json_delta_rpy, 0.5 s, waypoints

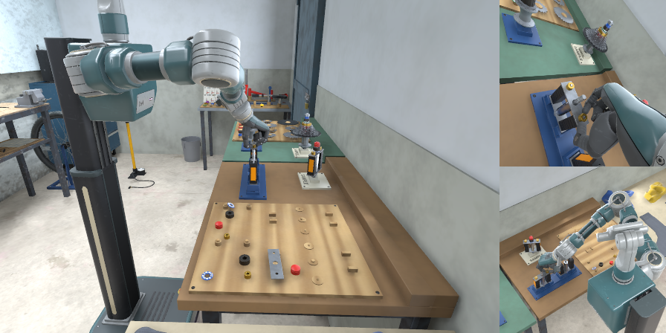R 450 117 103, 0 -1 -100, 73 68 -1, 6, tips 16 31 106, 18 62 108, 7 44 66, -10 40 59, -22 41 54. Base. Camera 498 -869 440, -6 92 -38, 100 7 1

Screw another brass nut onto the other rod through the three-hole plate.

{"arm": {"position": {"x": 2.0, "y": 1.7, "z": 1.1}, "rotation": {"roll": 0.7, "pitch": -0.2, "yaw": 15.5}, "thumb": {"thumb_x": 0.2, "thumb_y": 0.2, "thumb_z": 0.0}, "index": {"index_x": 0.0, "index_y": 0.3, "index_z": 0.2}, "middle": {"middle_x": 0.0, "middle_y": -0.1, "middle_z": 7.4}, "ring": {"ring_x": 0.1, "ring_y": 0.9, "ring_z": 5.2}, "little": {"little_x": 1.1, "little_y": -1.8, "little_z": 4.4}}, "base": {"forward": -0.1, "left": -0.1, "turn_left": 0.0}}
